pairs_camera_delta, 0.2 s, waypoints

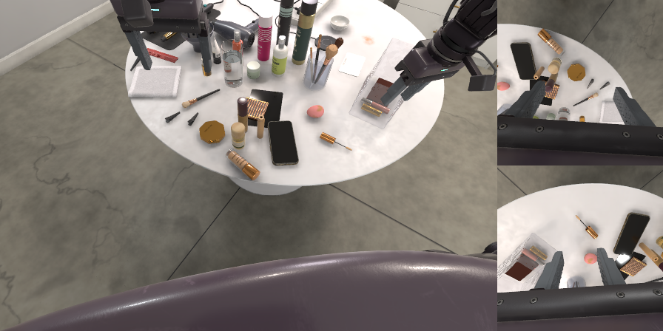R 329 -153 558, -13 38 92, -94 24 -24, 46. L -124 -178 435, -1 44 90, -100 -5 1, 95. Camera 1400, 0 -51 -86

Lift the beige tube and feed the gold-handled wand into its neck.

R: position x=-27 y=+9 z=+28 rotation rx=+9.8 ry=-9.6 rz=-3.1 grip=-6 | L: position x=+15 y=+10 z=+25 rotation rx=+5.0 ry=+4.7 rz=+11.9 grip=-33
